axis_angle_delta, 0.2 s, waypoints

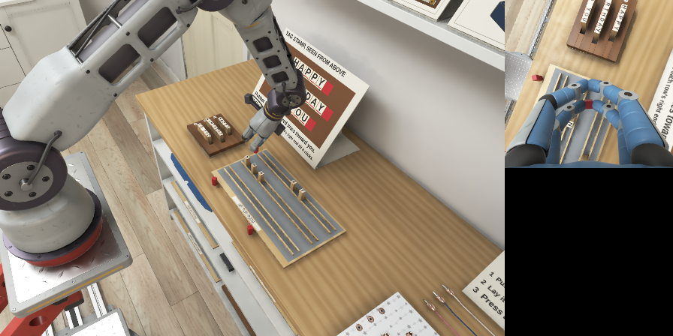R 743 140 104, -17 39 -90, 93 37 -1, 0, tips 18 -6 145, 18 5 145, -18 12 146, -18 -12 146. Base. Camera 294 -554 834, 38 59 -72, 85 -53 1

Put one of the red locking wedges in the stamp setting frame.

position: 0.2 7.1 -0.3; rotation: 0.02 -0.02 -1.00 9.8; thumb: 0.0 1.1 -0.5; index: 0.0 -1.6 -0.8; middle: 0.0 -1.8 -0.8; ring: 0.0 1.8 -0.8
